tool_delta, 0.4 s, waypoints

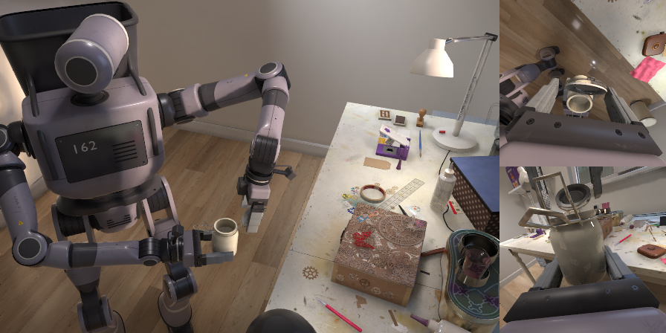R -62 881 838, 99 5 16, 16 1 -99, 72. L -2 782 851, -18 98 -3, 16 0 -99, 86. Camera 995, 0 59 81, 100 0 0

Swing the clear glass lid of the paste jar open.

R502499500500500500490 L453502528500514500500
